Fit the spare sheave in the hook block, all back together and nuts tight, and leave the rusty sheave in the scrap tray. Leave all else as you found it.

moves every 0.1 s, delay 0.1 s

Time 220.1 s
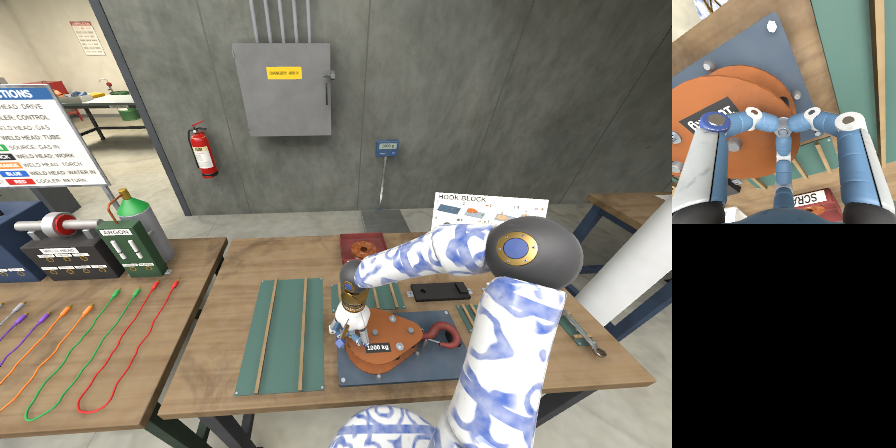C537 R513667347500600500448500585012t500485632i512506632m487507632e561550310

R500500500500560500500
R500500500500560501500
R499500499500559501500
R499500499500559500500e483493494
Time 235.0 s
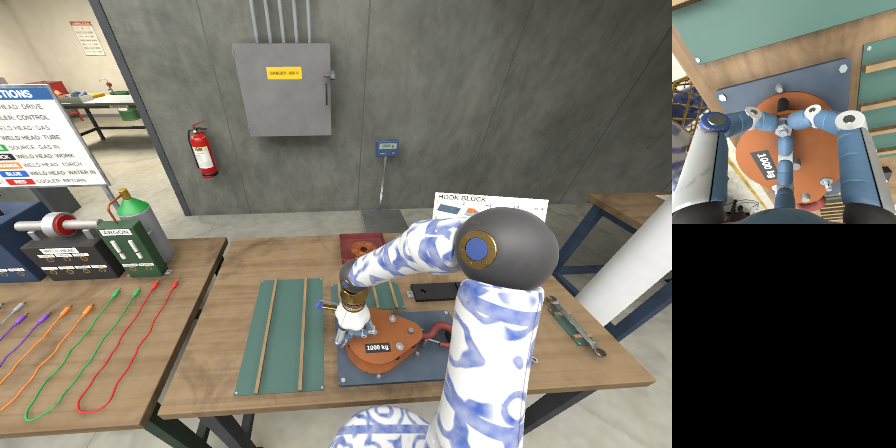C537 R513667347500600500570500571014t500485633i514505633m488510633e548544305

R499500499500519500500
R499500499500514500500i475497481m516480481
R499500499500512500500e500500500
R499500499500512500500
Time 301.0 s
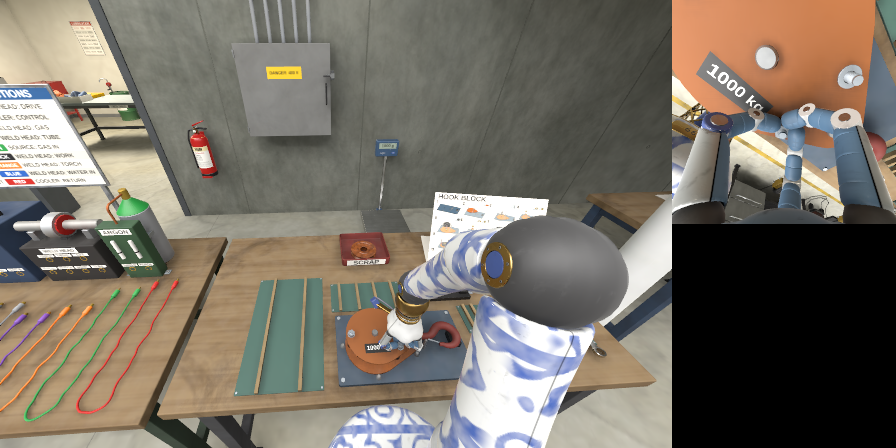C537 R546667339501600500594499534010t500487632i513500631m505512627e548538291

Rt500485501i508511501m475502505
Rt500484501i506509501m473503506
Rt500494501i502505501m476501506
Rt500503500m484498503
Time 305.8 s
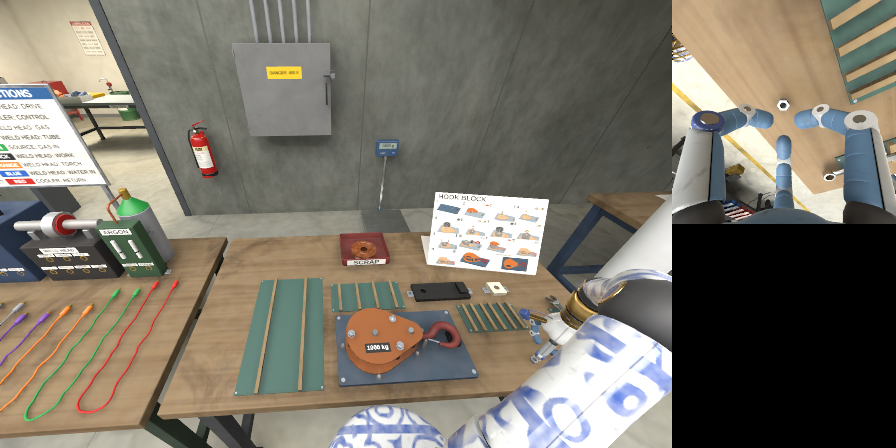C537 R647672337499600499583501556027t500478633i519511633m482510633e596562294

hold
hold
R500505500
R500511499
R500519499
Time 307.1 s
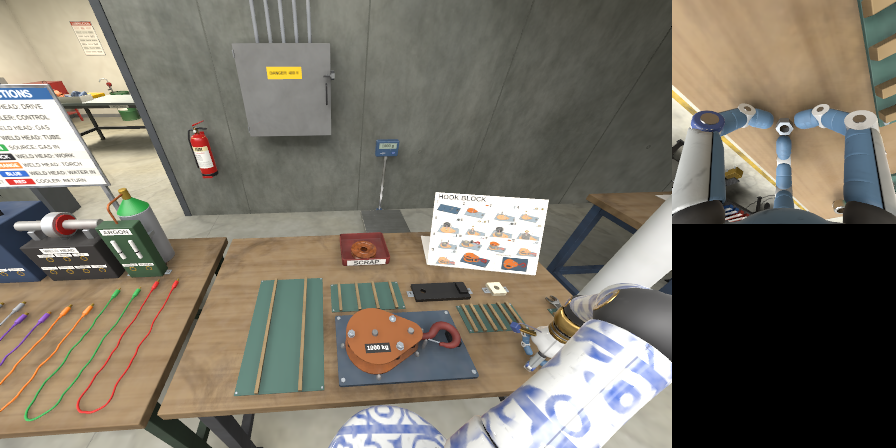C537 R647687336500600499583501556027t500478633i519511633m482510633e601570297

R500500500
Rt500503500i497499500m503499500
Rt500505500i496498500m505497500
Rt500505500i496498500
Rt500504500i496497500m505497500
Rt500504500i496497500m505497500
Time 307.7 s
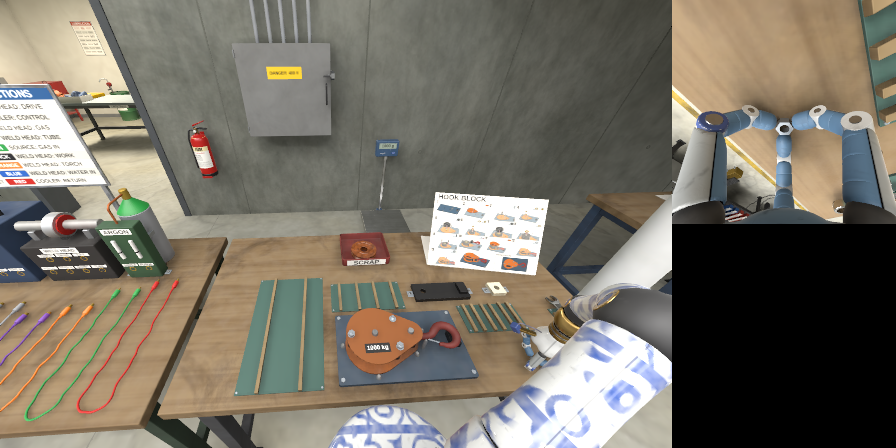C537 R647687336500600500583500556019t500483633i515509633m485508633e601570297

Rt500504500i496497500m505497500
Rt500500499i498499498m502499498
Rt500503497i494497495m505497495
Rt500505495i491495493m509495492
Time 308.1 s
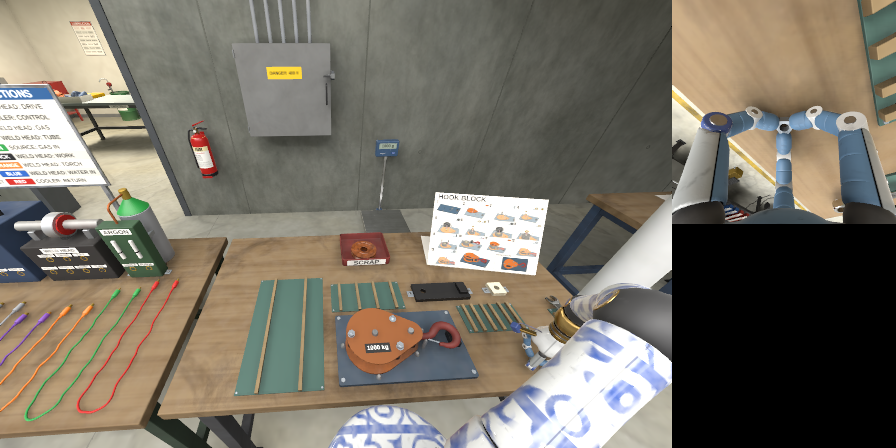C537 R647687336500600500583500556014t500485634i514507634m488507634e601570297

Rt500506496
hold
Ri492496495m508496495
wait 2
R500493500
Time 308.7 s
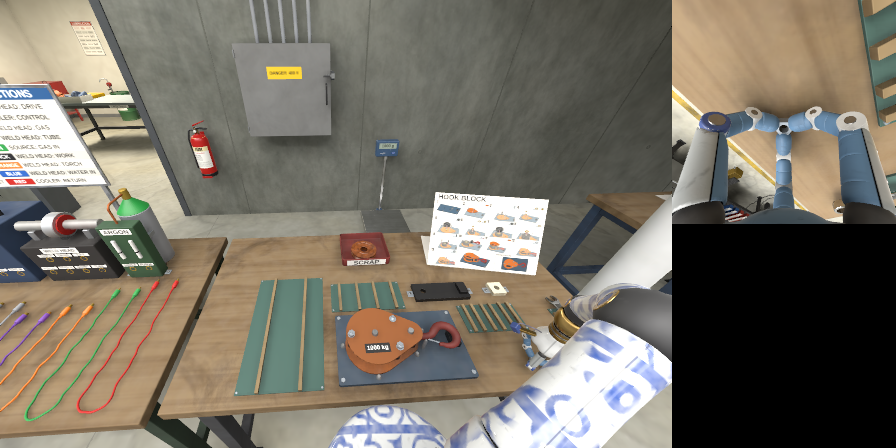C537 R647687336500600500583500556012t500485632i513507632m488506632e601570297

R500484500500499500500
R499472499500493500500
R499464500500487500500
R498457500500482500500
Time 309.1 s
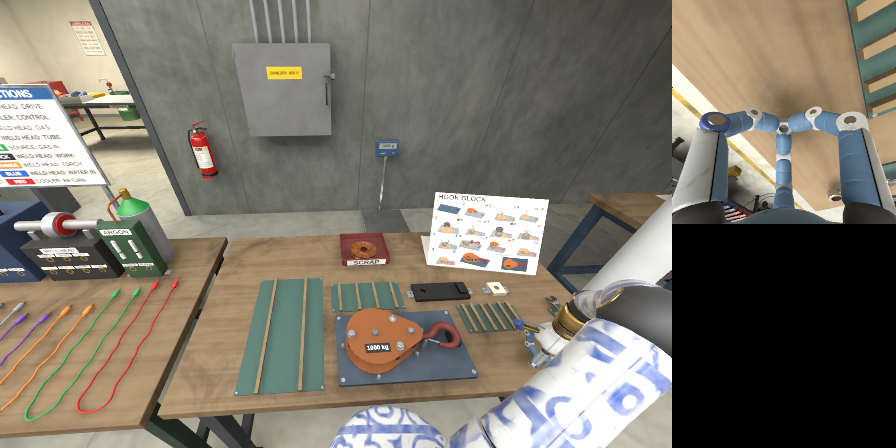C537 R647680336500600500580500559012t500485632i513507632m488506632e599566295

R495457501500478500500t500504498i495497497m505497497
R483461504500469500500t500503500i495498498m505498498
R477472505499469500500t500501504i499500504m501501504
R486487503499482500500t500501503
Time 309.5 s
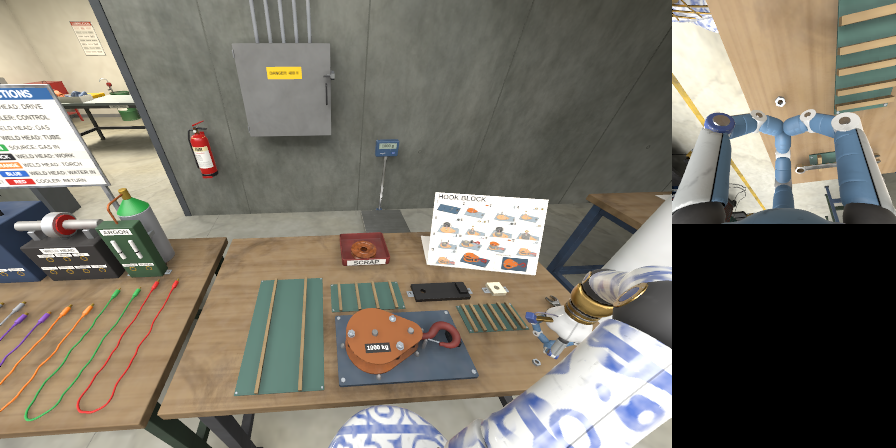C537 R644662337500600500555500583000t500491629i508504629m493502629e593557289

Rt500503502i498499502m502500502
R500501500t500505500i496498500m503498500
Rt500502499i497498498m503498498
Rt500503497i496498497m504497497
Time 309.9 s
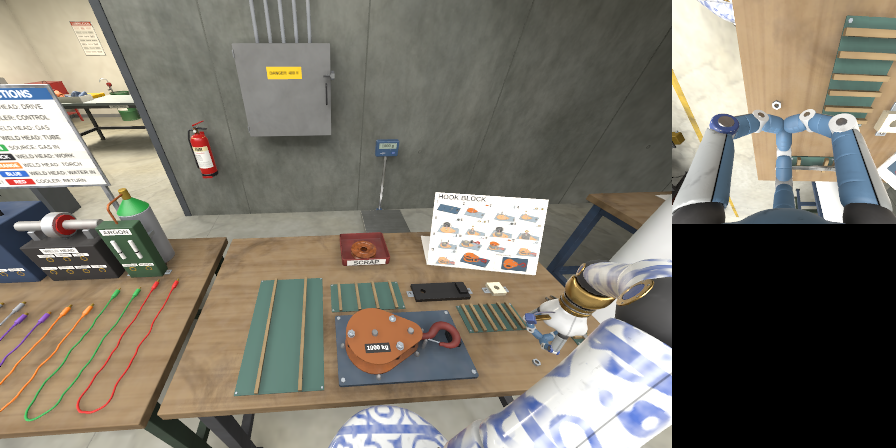C537 R640659338500600499541500591000t500492634i507504634m493504633e591555288

R502503499500503500500t500500497i498499497m502499497
R505507498500507500500t500494499i504503499m495503499
R508513497500513500500t500488501i510506500m489506500
R511518497500518500500t500488500i511507500m489507500
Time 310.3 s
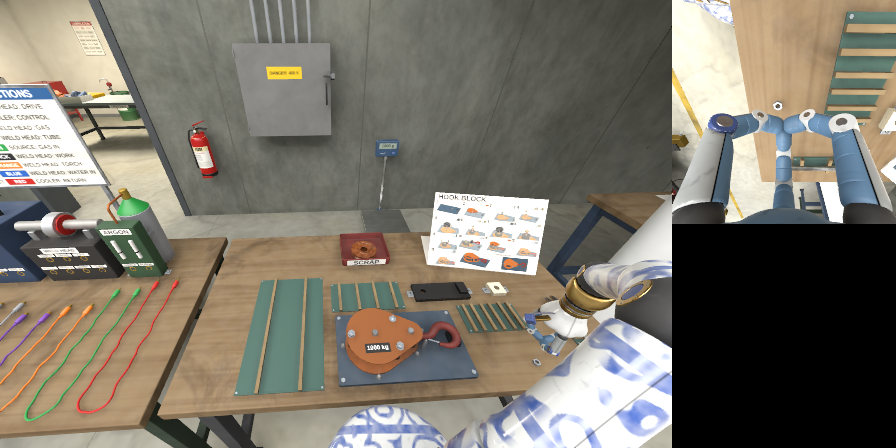C537 R641661337500600499546501589001t500490632i508504632m493504632e591555289

R512521496500521500500
R512521495500521500500
R510518496500517499500t500499500
R507513497500512499500
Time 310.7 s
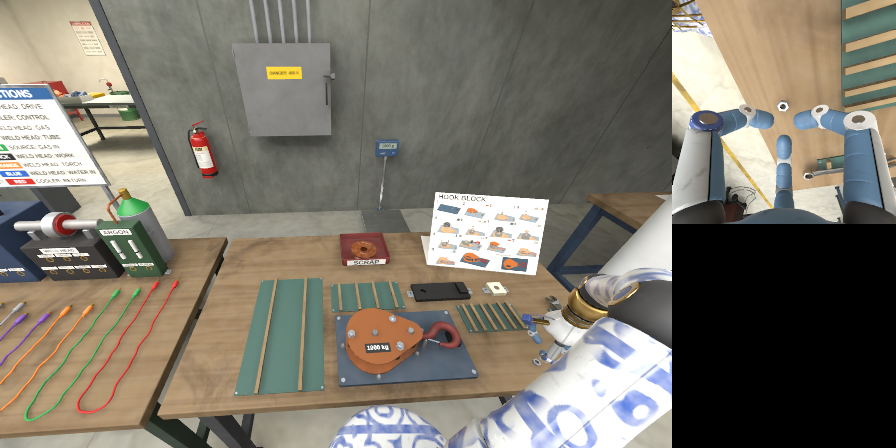C537 R646669336500600499569501572026t500479632i518511632m482510632e595560292

R504507498501508500500
hold
hold
hold
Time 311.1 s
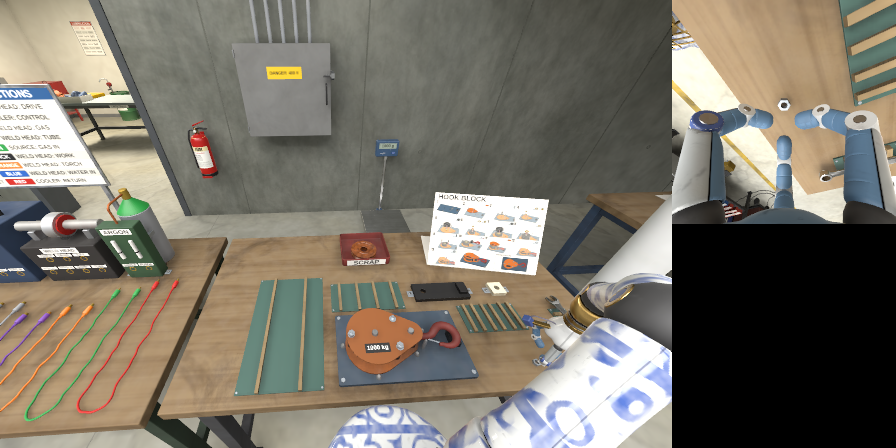C537 R648673335500600500578500563027t500478633i518511632m482511632e597562293

R499505500
R500512500
R500519500
R500523500
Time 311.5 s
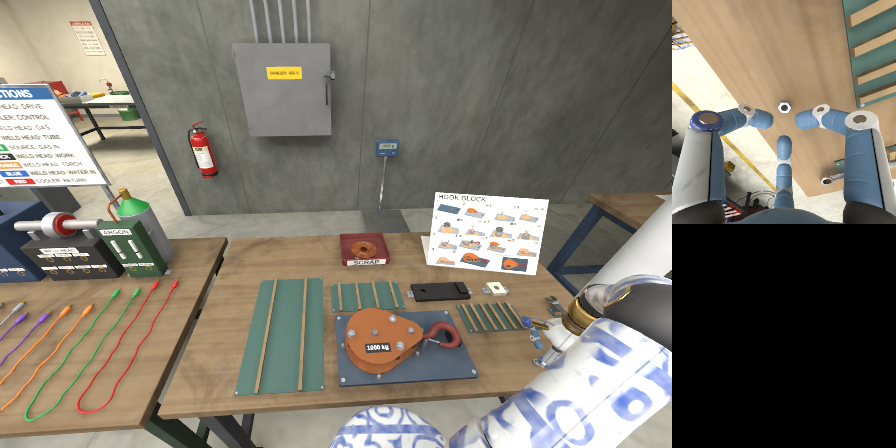C537 R648675335500600500578500563027t500478633i519511632m482511632e597564293

R499522500
R500517500
R500512500
R500509500
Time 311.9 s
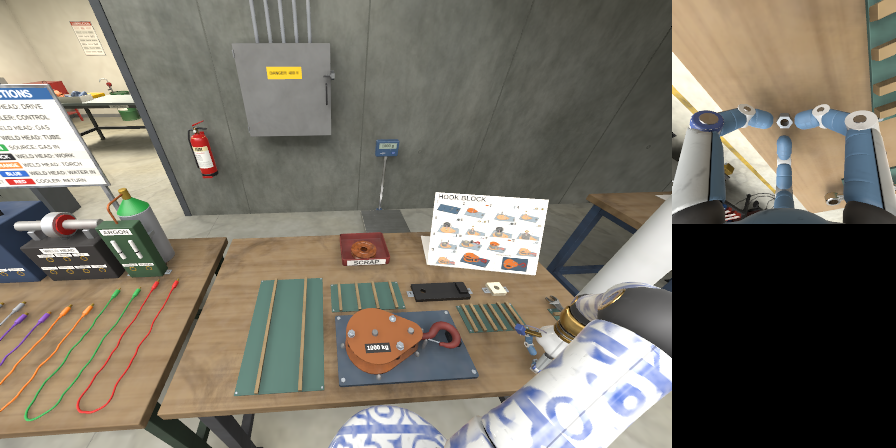C537 R648684335500600500578500563027t500478633i519511632m482511632e600568295

hold
R500501500
hold
hold
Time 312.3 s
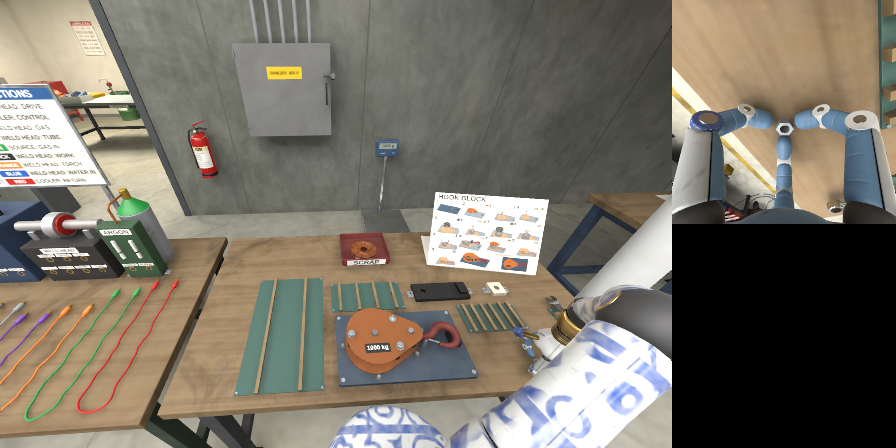C537 R648687335500600500578500563027t500478633i519511632m482511632e601569296

Rt500503500i498499500m502499500
Rt500506500i496497500m504497500
hold
Rt500504500i496497500m504497500
Rt500504500i496498500m504498500
Rt500504500i496498500m504498500
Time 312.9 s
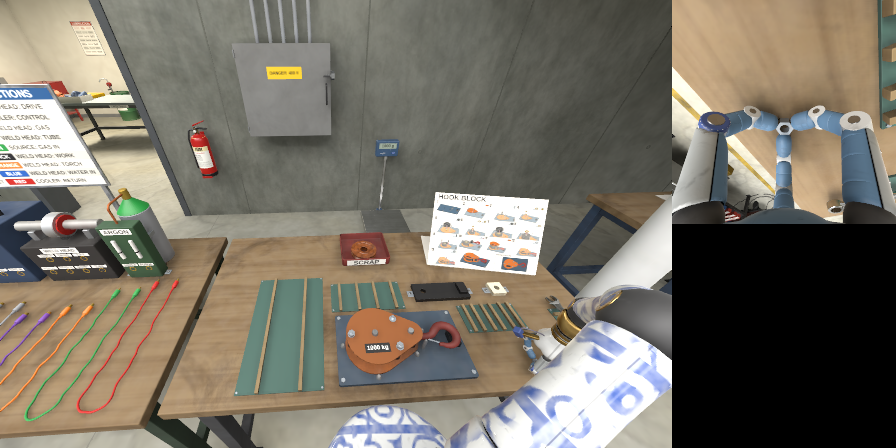C537 R648687335500600500578500563017t500484633i515508632m486508632e601569296

Rt500499500i499500500m501500500
Rt500501498i496498497m504498497
Rt500504496i493496494m507496494
Rt500506495i491495493m509495493
Rt500505497m508496495
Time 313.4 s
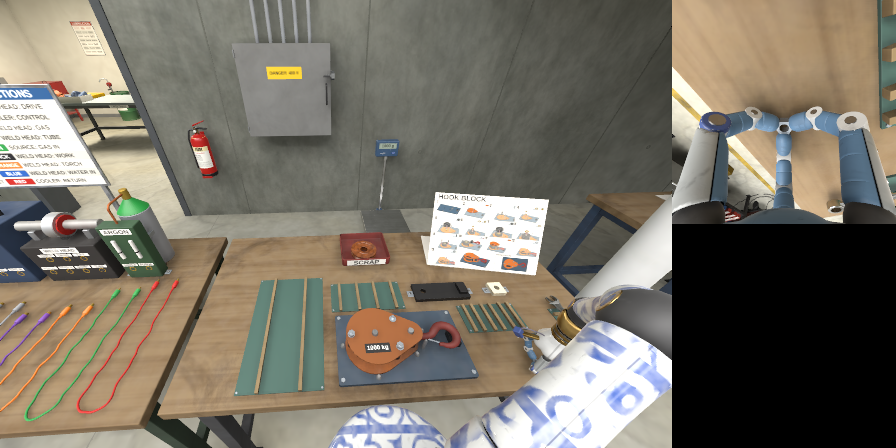C537 R648687335500600500578500563013t500485632i513507632m488507632e601569296

Ri492496495
hold
hold
R500493500
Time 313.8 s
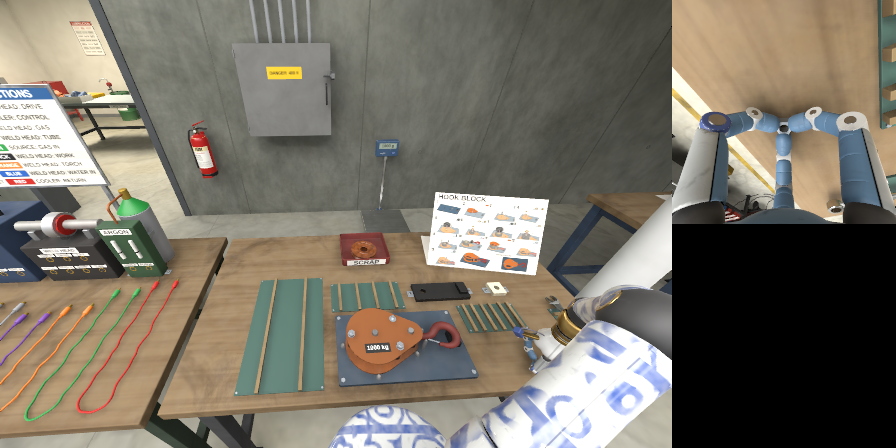C537 R648687335500600500578500563012t500486631i512507631m488507632e601569296

R500484500500498500500
R499473500500493500500
R499463500500487500500
R498457500499482500500
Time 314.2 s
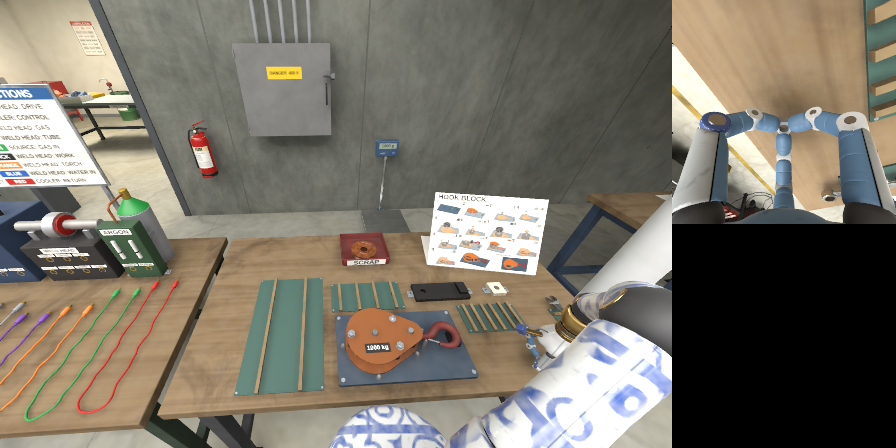C537 R648680335500600500575500566012t500486631i512507631m488507632e599566294

R495456501499478500500
R482460504500469500500e486479484
R468468507500460500500e483478484
R456482509499455500500e482481489
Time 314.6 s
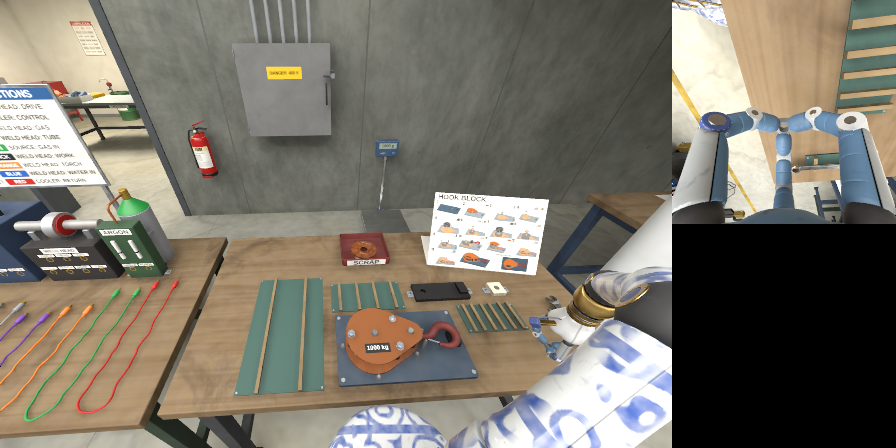C537 R644662336501600500548500588012t500486631i512507631m488507632e593557288

R448494512499452500500
R445500513499451501500
R444500513499451501500
R444500513500452501500
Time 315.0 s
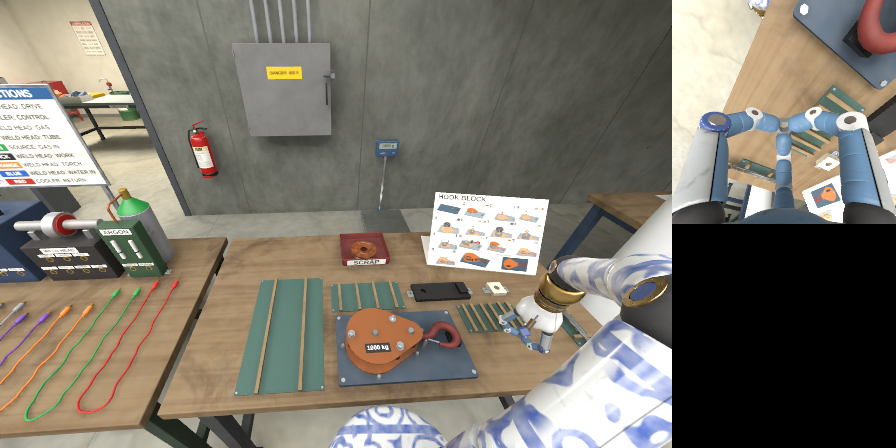C537 R624658341501600500479501598012t500486631i512507631m488507632e585549285

R444500513500452501500
R444501512499451501500
R445501513500451500500e494497502
R445500513500452501500
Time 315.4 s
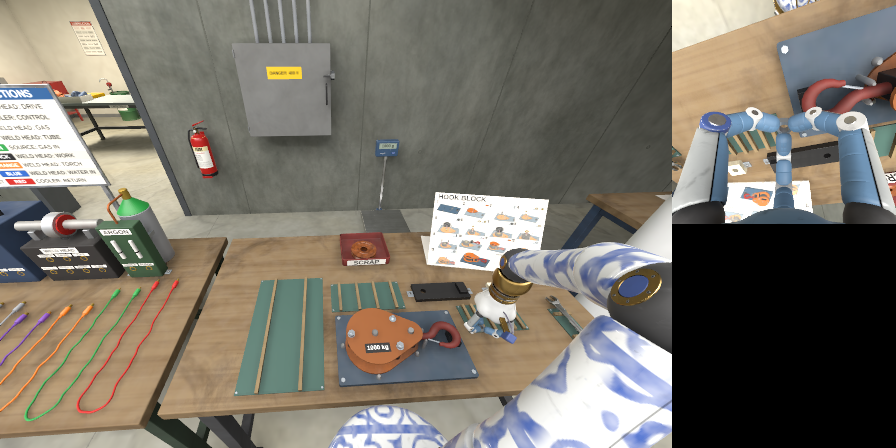C537 R599658346501600499419501559012t500486631i512507631m488507632e579545285

R445500512500452501500
R445500512500452501500
R444500513500451501500i493495495m507495494
R446500513500453500500
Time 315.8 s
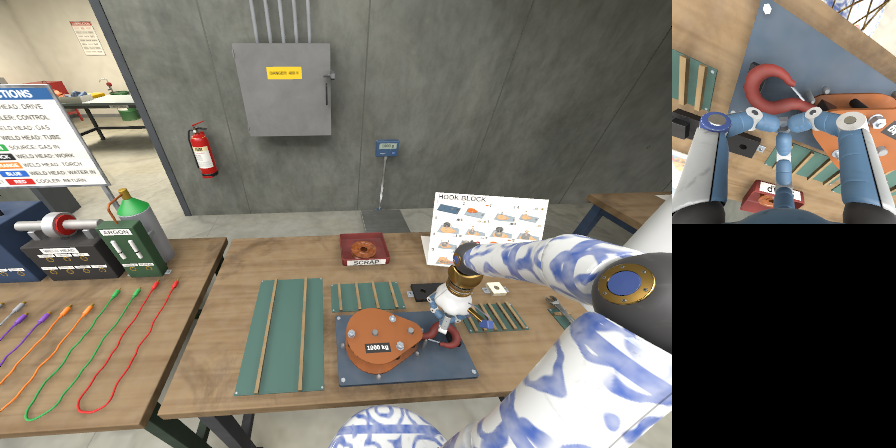C537 R576658352501600500400501490012t500486632i512507631m488507632e577545288

R447500513500454500500
R454500510500460501500
R463500508500468501500e505510516
R474500506500477501500e504509512
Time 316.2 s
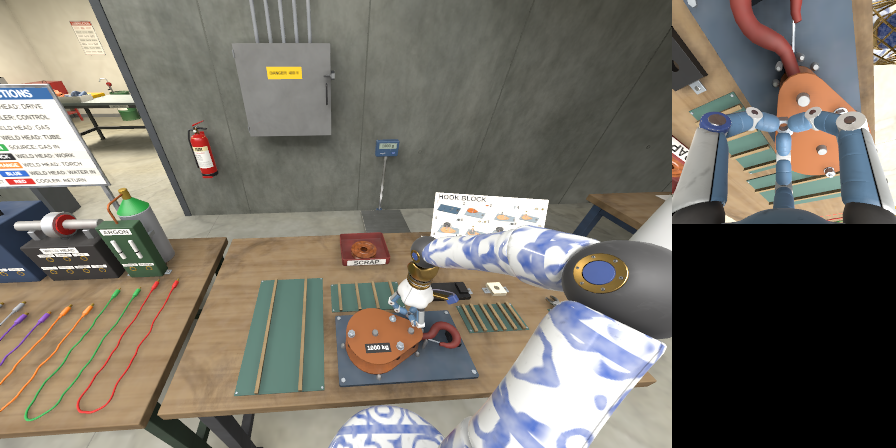C537 R554658357501600500428501430012t500486632i512506631m488506631e576548295

R484500504500486501500e502505508
R492499501500493500500e501502503
Re501501501
R500500500500500501500
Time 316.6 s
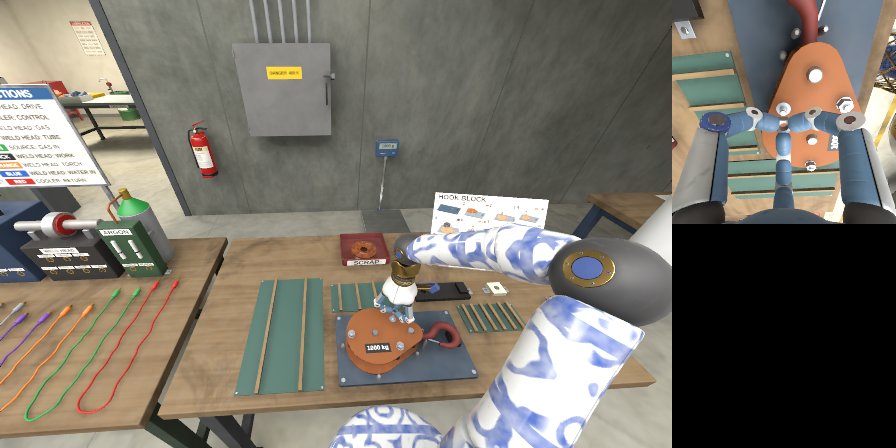C537 R545658359501600500448500415012t500486632i512506631m488506631e577550299

hold
hold
R500501500500494500500
R500502500500485500500
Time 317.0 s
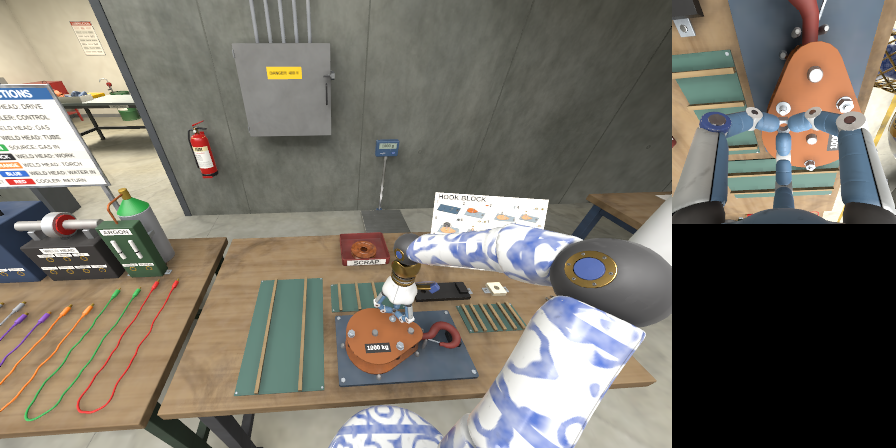C537 R545658359500600500448500415012t500486632i512506631m488506631e577551299

R501504500500473500500
R501506500500464500500
R500507501501460500500
R500507501501463500500
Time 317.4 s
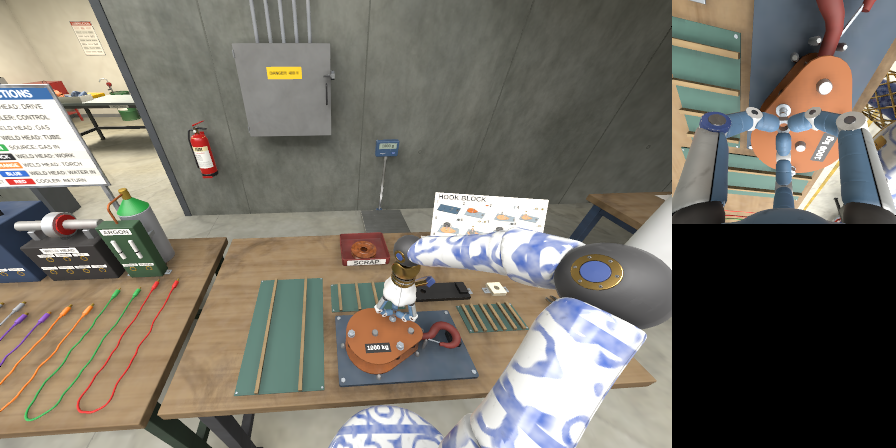C537 R545660359500600499482499402012t500486632i512506631m488506631e582554300

R500507500500475499500
R500508499500486499500
R500508500500494500500
R500507500
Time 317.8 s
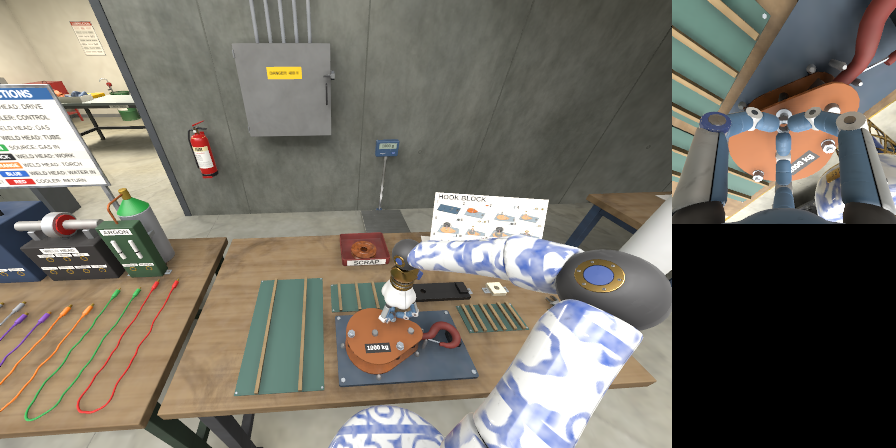C537 R545663359501600500522500402012t500486632i512506631m488506631e586558302

hold
R500501500
Rt500506496i494496496m507495495
hold
R500500500500502500500
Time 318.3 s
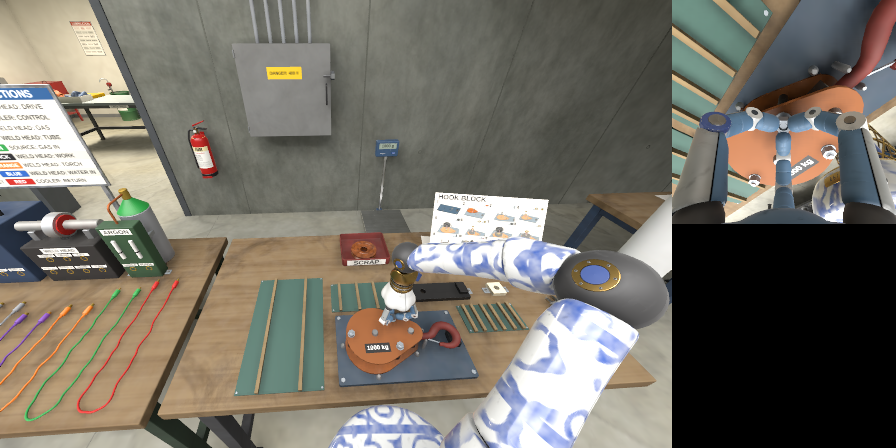C537 R545665359500600500523500403012t500486632i512506631m488506631e586559303

R500501500500514500500
R500501500500528500500
R500501500500543500500
R500501500500554500500
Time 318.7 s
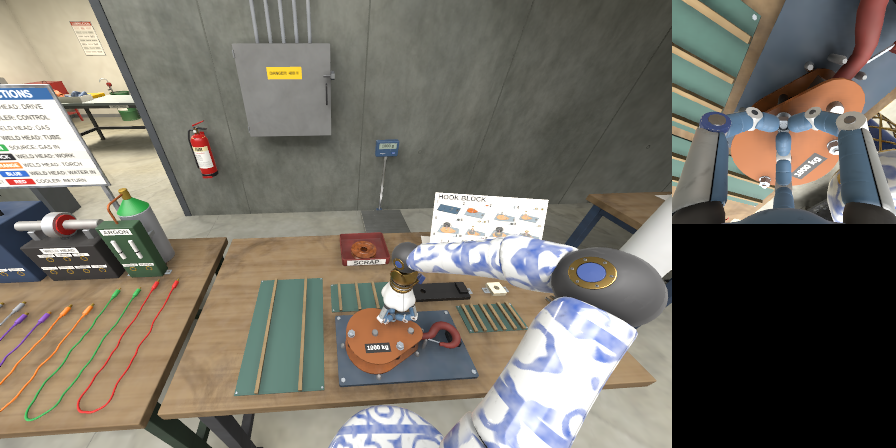C537 R545665359500600500503500400012t500486632i512506631m488506631e584558303

R500501500500559500500
R500501500500561500500e480488499
R500501500500561500500
R500501500500560500500
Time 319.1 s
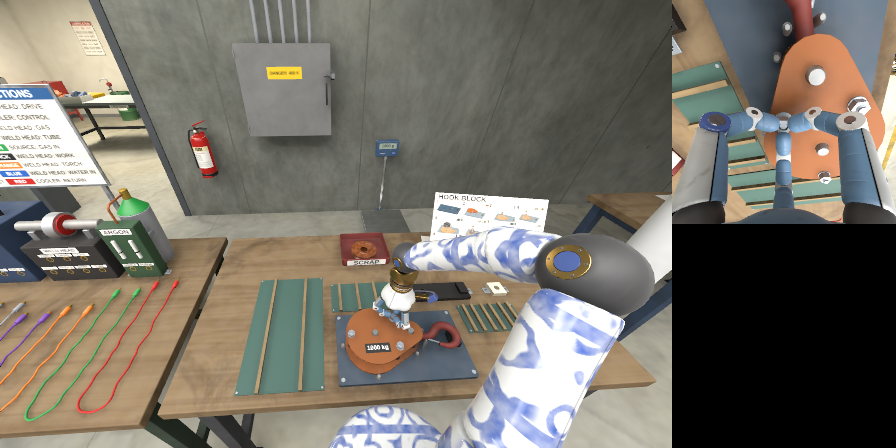C537 R546665359500600500428500431012t500486632i512506631m488506631e575551303

R500501500500560500500
R500501500500561501500
R500501500500560500500
R500501500500560500500
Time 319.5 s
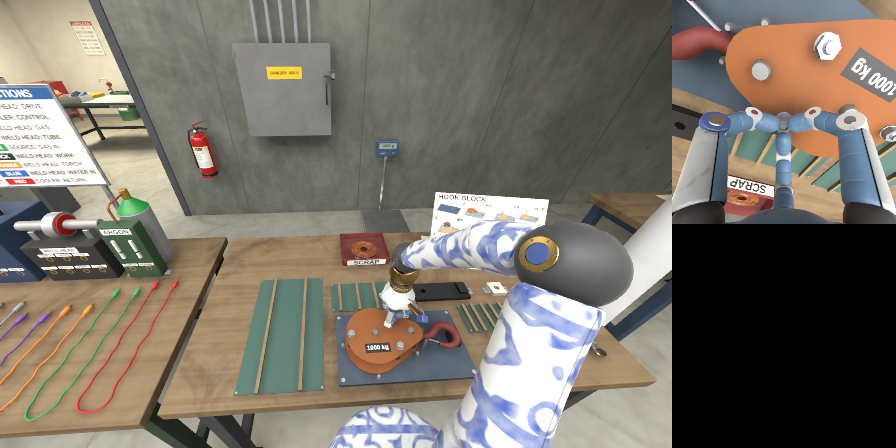C537 R545665359500600500401500513012t500486632i512506631m488506631e566547302

R500501500500559500500
R500501500500560500500
R499501500500560500500e487497501
R499501499500560501500
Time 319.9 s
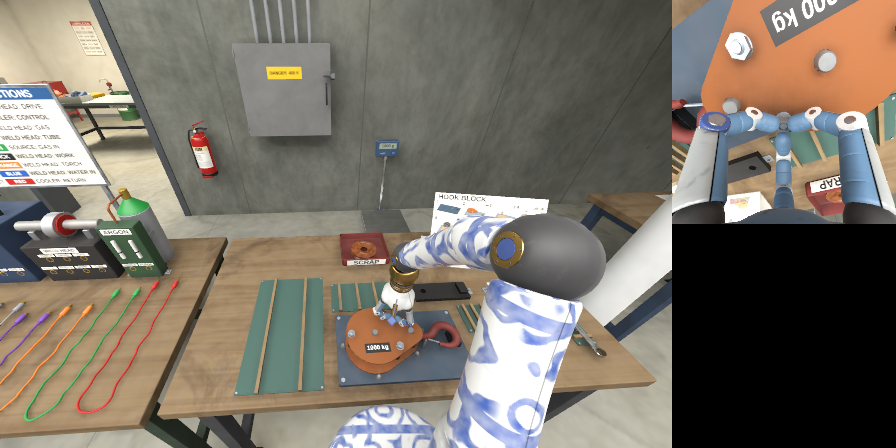C537 R546665359500600500448500585012t500486632i512506631m488506631e557545303

R499501499500559501500
R499501500500559500500
R499501500500560500500
R498501500500560500500
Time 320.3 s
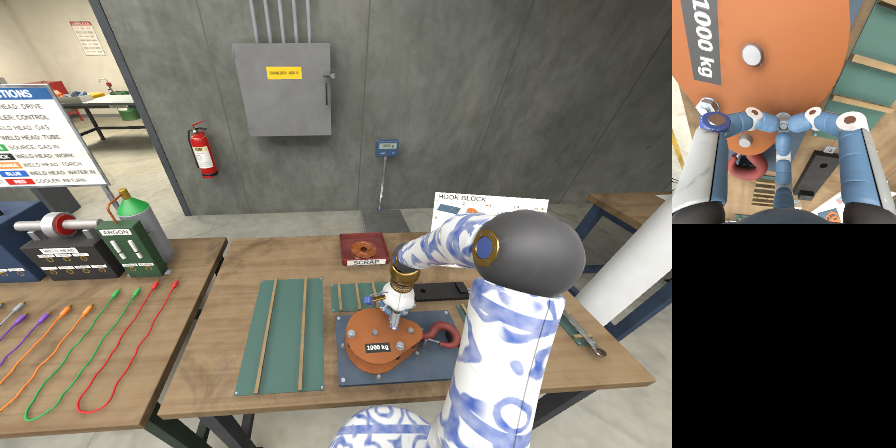C537 R546665359500600500533500594012t500486632i512506631m488506631e552543303

R498501500500559500500
R498501500500559501500
R498501500500560501500
R498502500499560500500
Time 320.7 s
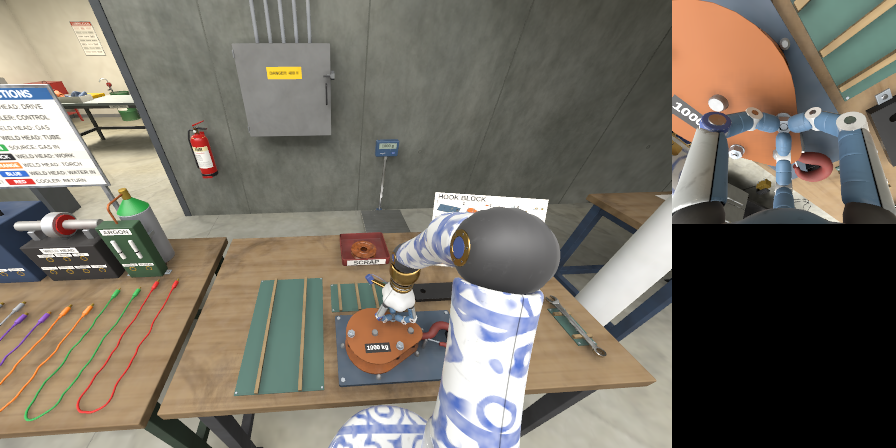C537 R546665359500600500594500533012t500486631i512507631m488507631e546543303

R498502500499559500500
R498502500500555500500
R498502500500535500500
R498502500500512500500
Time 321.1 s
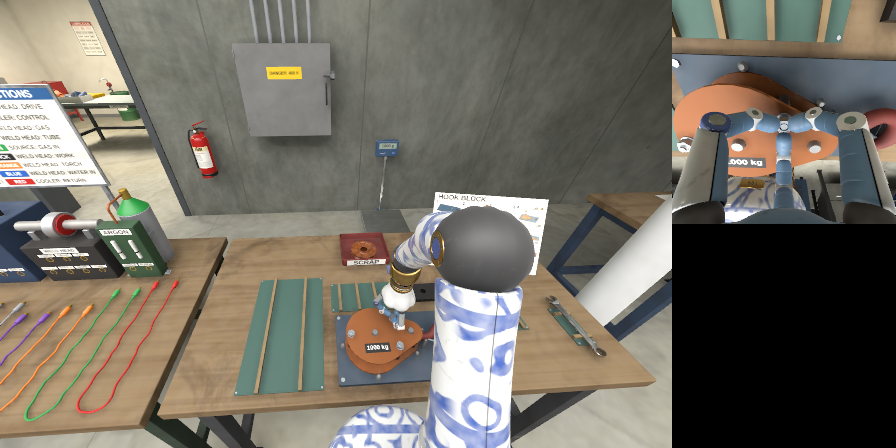C537 R546665359500600500586500449012t500486631i512507631m488507631e540543303

hold
hold
R500500500500500500500
Ri495495497m506493495
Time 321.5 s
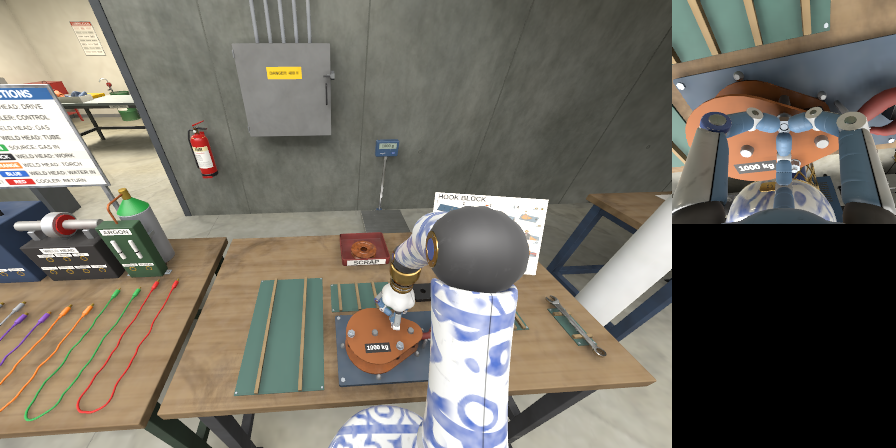C537 R546665359500600500580500440012t500486631i512507631m488507631e539543303

hold
hold
R500500500500500500500
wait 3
Rm506495496
R499501500500498500500t500503498i498498498m503497498
R498502501500494500500t500499500i500500501m500500501
R498502501499487500500i501500500m499500500
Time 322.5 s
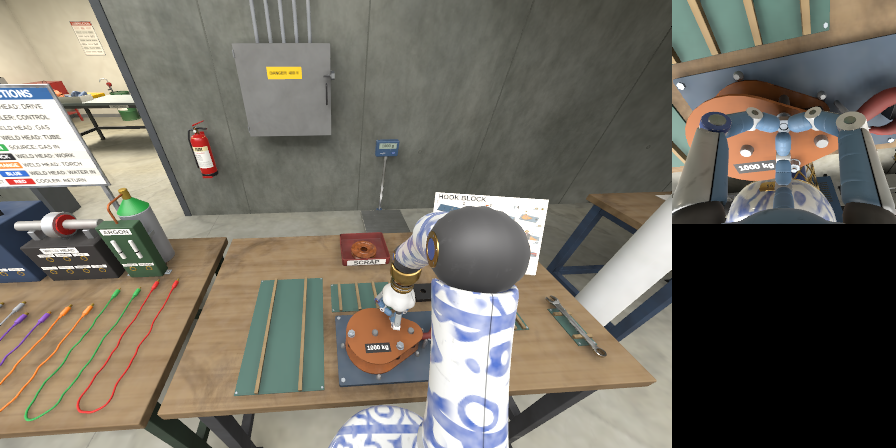C537 R546664359500600500580500440012t500486632i512507632m488506631e539542303

R499502501500477500500t500498500i502501500m498501500
R499502500500462500500t500497500i502501500m497501500
R499502500500448500500t500496500i503501500m497502500
R500501500500441500500i504501500m497502500
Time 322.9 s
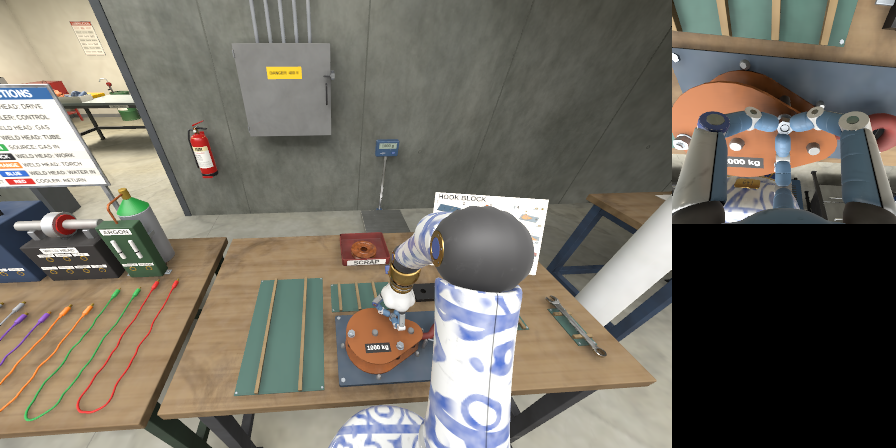C537 R546665359500600500596500471016t500484632i514508632m486507631e541543303

R500500500500440500500t500498500m498502500
R500500500500439500500i501500500
R500500500501440500500t500499501i500500501
R501500500501440500500t500499501i500501501m500501501e517502499
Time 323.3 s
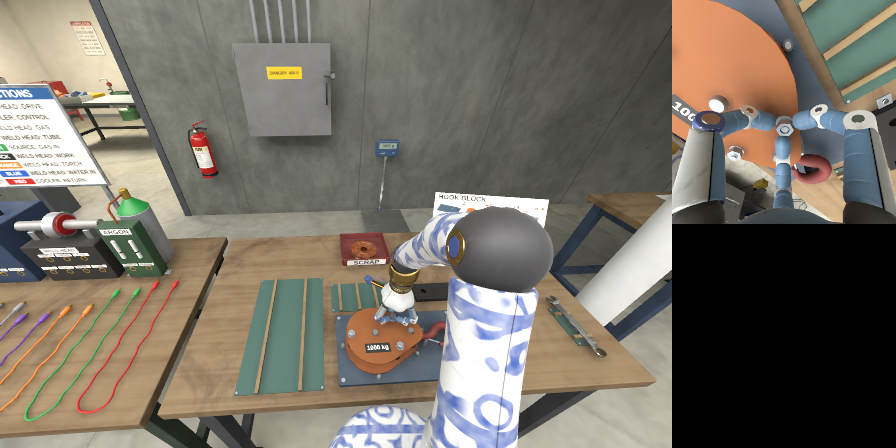C537 R545665359500600500583500556023t500481631i517509632m483509632e546543304

R501500500500439500500
R501501500500440500500
R500501500500440500500
R500500500500440499500
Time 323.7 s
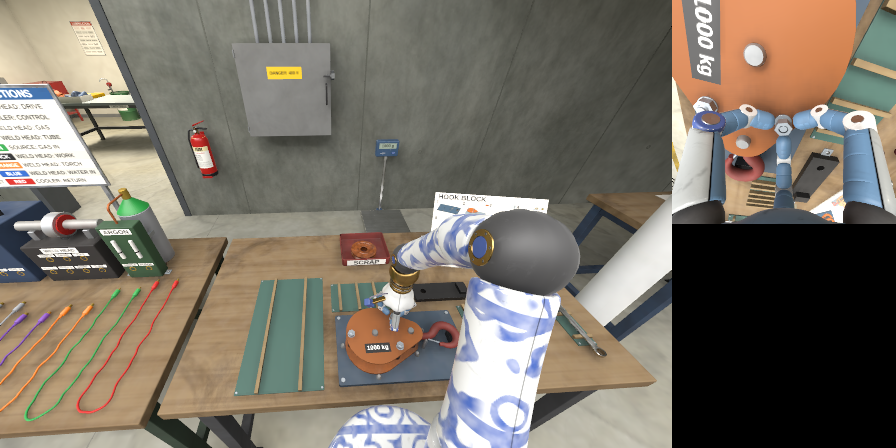C537 R546666359500600500508500600024t500480632i517510632m483510632e553544303

R500500500500440499500
R500501500500440500500
R500501500500441500500e521506500
R500500500500440500500
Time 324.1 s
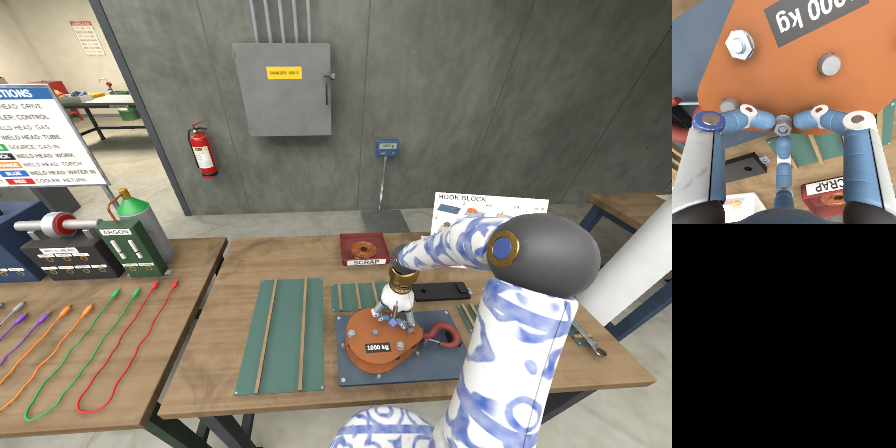C537 R546666359500600500427500569024t500480632i517510632m483510632e559545303

R500500500500441500500
R500500500500440500500
R500500500500440500500
R501501499500440500500
